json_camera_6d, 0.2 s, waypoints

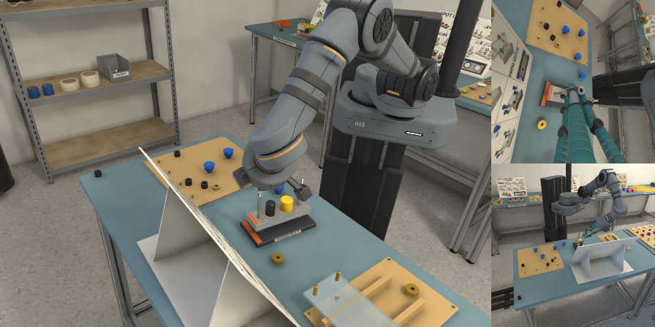R 35 36 883, -5 24 97, -2 -97 23, 20. Base. Camera 678, 2 -84 -54
{"arm": {"position": [0.035, 0.036, 0.883], "rotation": [-0.998, 0.008, -0.055, -0.021, -0.972, 0.235], "gripper": 0.020}, "base": [0.000, 0.000, 0.000]}

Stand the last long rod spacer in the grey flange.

{"arm": {"position": [0.035, 0.039, 0.885], "rotation": [-0.998, 0.003, -0.055, -0.017, -0.969, 0.247], "gripper": 0.014}, "base": [0.000, 0.000, 0.000]}
